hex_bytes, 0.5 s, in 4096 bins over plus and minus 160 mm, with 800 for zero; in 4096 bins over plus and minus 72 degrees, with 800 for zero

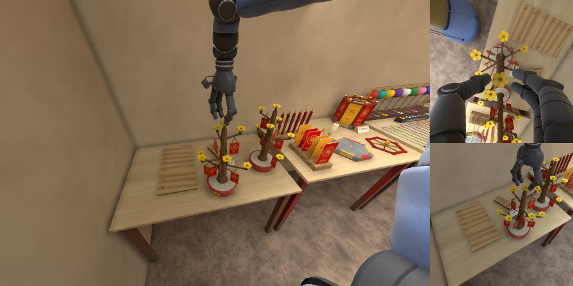R 31 270 533, -1 100 1, -48 -1 88, 42, tips 0 -33 177, 15 31 178, -15 31 178. Base. Head -12 37. Camera 727, 0 60 80, 100 0 0

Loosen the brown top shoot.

7D37F780B800800800BA9800800800800800800800800800800800800800800
